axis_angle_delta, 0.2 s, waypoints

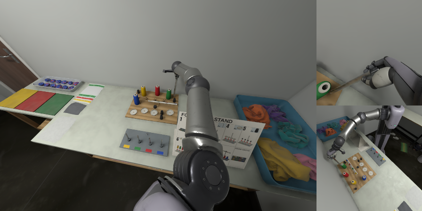R 512 -682 226, 7 -16 -98, 40 -90 17, 6, tips 13 31 103, 19 50 105, 5 50 105, -9 34 54. Base. Head -45 49. Camera 106 -59 716, 46 -47 -75, -71 -70 0

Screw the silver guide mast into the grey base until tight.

position: 0.0 0.0 0.0; gripper: 0.0; thumb: 0.4 2.8 -1.5; index: -0.2 -1.7 -0.7; middle: -0.1 -1.5 -0.8; ring: 0.1 0.0 -0.2
base: 0.0 0.0 0.0
